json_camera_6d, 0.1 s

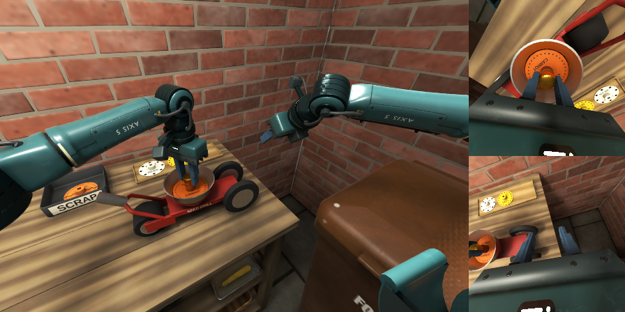R 109 -55 535, -31 26 92, 89 -25 37, 48. L -123 58 507, 0 82 57, -89 -26 38, 31. Base. Camera 479, 0 -82 -57
{"right": {"position": [0.109, -0.055, 0.535], "rotation": [-0.326, -0.933, 0.154, 0.895, -0.251, 0.370], "gripper": 0.048}, "left": {"position": [-0.123, 0.058, 0.507], "rotation": [-0.459, 0.507, -0.730, -0.888, -0.261, 0.378], "gripper": 0.031}, "base": [0.000, 0.000, 0.000]}

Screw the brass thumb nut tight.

{"right": {"position": [0.109, -0.055, 0.535], "rotation": [-0.326, -0.933, 0.154, 0.895, -0.251, 0.370], "gripper": 0.048}, "left": {"position": [-0.123, 0.058, 0.507], "rotation": [-0.497, 0.494, -0.713, -0.868, -0.296, 0.399], "gripper": 0.000}, "base": [0.000, 0.000, 0.000]}
